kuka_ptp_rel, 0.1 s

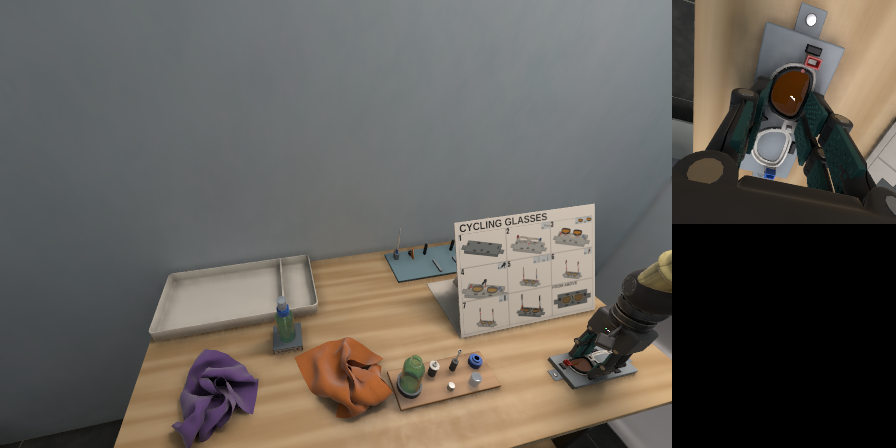R joints 145 28 -24 118 -22 -20 -121, 538 -546 40, -1 -1 -100, 96 29 -1, 36. Torso joints 612. Base. Camera 138 7 676, 81 7 -59, 9 -100 0

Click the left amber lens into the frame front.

PTP_REL {A1 0.08, A2 0.00, A3 -0.02, A4 -0.01, A5 -0.02, A6 -0.08, A7 0.00}
GRIP(26.2)
